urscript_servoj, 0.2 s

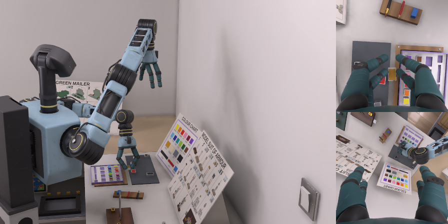R joints 142 -7 -125 32 -30 115 127, 473 -34 464, 0 0 -100, 0 100 0, 112, tips 19 -66 131, 19 66 131, -19 66 131, -19 -66 131. L joints 74 37 -82 100 95 -76 35, 434 42 64, -15 -35 -92, -90 43 -2, 14, tips 19 15 131, 19 -15 131, -19 -16 132, -19 17 132. Torso joints 643. Base. Camera -627 -1516 931, 60 73 -31, 78 -63 2
servoj([2.4756, -0.1226, -2.1750, 0.5628, -0.5274, 2.0156, 2.2107]) # right
rq_move(0) # right
set_thumb([0.019, -0.066, 0.131]) # right
set_index([0.019, 0.066, 0.131]) # right
set_middle([-0.019, 0.066, 0.131]) # right
set_ring([-0.019, -0.066, 0.131]) # right
servoj([1.2983, 0.6420, -1.4333, 1.7512, 1.6566, -1.3316, 0.6055]) # left
rq_move(223) # left
set_thumb([0.019, 0.015, 0.131]) # left
set_index([0.019, -0.015, 0.131]) # left
set_middle([-0.019, -0.016, 0.132]) # left
set_ring([-0.019, 0.017, 0.132]) # left
set_torso([0.643])
set_base([0.000, 0.000, 0.0000])

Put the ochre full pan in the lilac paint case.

servoj([2.4762, -0.1226, -2.1751, 0.5637, -0.5276, 2.0154, 2.2110]) # right
servoj([1.2432, 0.9679, -1.3974, 1.9648, 1.7550, -1.2869, 0.4276]) # left
rq_move(222) # left
set_middle([-0.019, -0.013, 0.131]) # left
set_ring([-0.019, 0.014, 0.131]) # left
